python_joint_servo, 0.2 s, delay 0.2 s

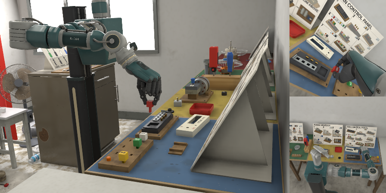R joints 53 98 -59 111 82 -47 19, 459 -429 122, -1 2 -100, 100 1 -1, 6, tips 15 31 124, 16 61 126, 7 44 63, -10 42 56, -22 41 51. Torso joints 631. Camera 824 -1332 383, -38 89 -24, 92 38 -6
arm.servo_j([0.924, 1.709, -1.029, 1.941, 1.432, -0.826, 0.332])
arm.gripper.move(0.006)
arm.move_thumb(0.015, 0.031, 0.124)
arm.move_index(0.016, 0.061, 0.126)
arm.move_middle(0.007, 0.044, 0.063)
arm.move_ring(-0.010, 0.042, 0.056)
arm.move_little(-0.022, 0.041, 0.051)
torso.move(0.631)

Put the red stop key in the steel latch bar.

arm.servo_j([0.906, 1.601, -0.991, 2.169, 1.168, -0.953, 0.712])
arm.gripper.move(0.000)
arm.move_thumb(0.016, 0.044, 0.121)
arm.move_index(0.017, 0.050, 0.122)
arm.move_middle(0.007, 0.044, 0.064)
arm.move_little(-0.021, 0.041, 0.051)
